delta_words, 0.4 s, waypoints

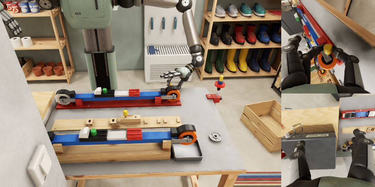R -624 318 911, 0 100 0, 100 0 4, 126, tips 0 -75 145, 23 74 147, 0 74 147, -23 74 147. L 170 717 1056, -75 46 -47, 54 84 -3, 13, tips 0 16 143, 23 -77 145, 0 -15 145, -23 -84 143. Base. Camera 768, -1 59 81, 100 2 0

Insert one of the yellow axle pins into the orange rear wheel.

R right 0 L near 11 tipaway 0 close 13t500468481i500499500m500547464r500495497 B500500500
